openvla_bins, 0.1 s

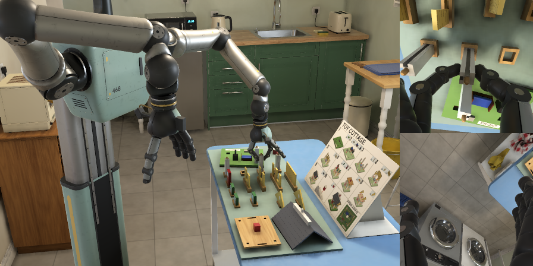R -79 76 1061, 2 92 39, 57 -33 75, 126, tips 0 -75 145, 23 74 147, 0 74 147, -23 74 147. L 266 105 1883, 9 92 39, -99 12 -7, 12, tips 0 17 144, 23 -93 137, 0 -12 146, -23 -93 137. Base. Camera 1722, -3 -92 -39

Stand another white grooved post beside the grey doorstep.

128 128 128 128 128 128 255 128 128 128 128 128 128 128 128 128 128 128 128 128 116 124 128 130 129 0 128 128 128 128 130 129 128 128 128 128 130 129 128 128 128
